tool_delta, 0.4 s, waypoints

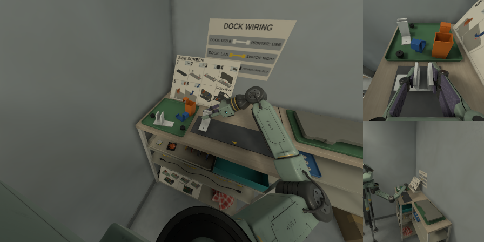R 136 422 509, -70 65 30, 40 0 92, 32. Base. Head 23 42. Camera 1345, 0 68 74, 100 0 0

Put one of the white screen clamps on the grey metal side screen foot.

R493500506500500500487 B500500500
